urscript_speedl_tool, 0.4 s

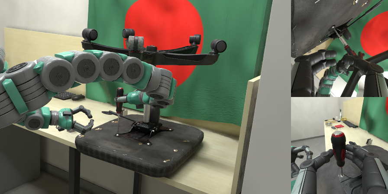R -81 353 1323, -65 29 70, 73 2 68, 25, tips 0 -21 144, 12 21 146, -12 21 145. L -193 435 1261, 89 13 44, -27 -63 73, 12, tips 0 15 129, 12 -14 130, -12 -14 130. Camera 591, 2 25 97, 100 -7 0

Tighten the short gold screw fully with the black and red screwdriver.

speedl(in_tool([-0.013, 0.000, 0.004, 0.00, 0.00, 0.00]), a=5) # right
rq_move(234) # right
set_thumb([0.000, 0.000, 0.000]) # right
set_index([0.000, 0.000, 0.000]) # right
set_middle([0.000, 0.000, 0.000]) # right
speedl(in_tool([0.000, 0.000, 0.000, 0.00, 0.00, 0.00]), a=5) # left
rq_move(230) # left
set_thumb([0.000, 0.000, 0.000]) # left
set_index([0.000, 0.000, 0.000]) # left
set_middle([0.000, 0.000, 0.000]) # left
